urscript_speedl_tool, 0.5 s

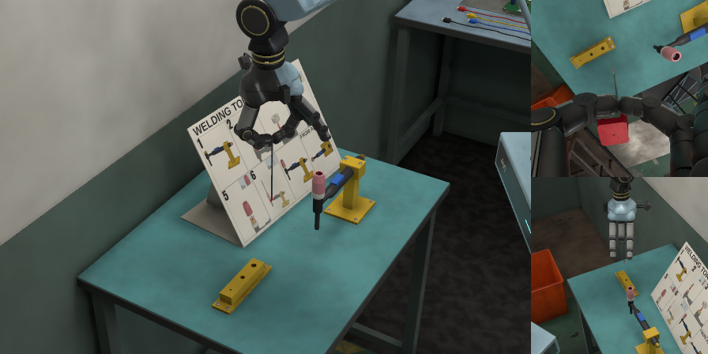R 11 855 1344, 5 100 3, 87 -6 48, 0, tips 0 -13 158, 30 105 172, 0 8 160, -30 100 175. Camera 1196, 0 57 82, 100 0 0

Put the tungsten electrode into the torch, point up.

speedl(in_tool([0.045, 0.196, -0.030, 0.00, 0.00, 0.00]), a=5)
rq_move(255)
set_thumb([0.000, 0.000, 0.000])
set_index([0.000, 0.000, 0.000])
set_middle([0.000, 0.000, 0.000])
set_ring([0.000, 0.000, 0.000])
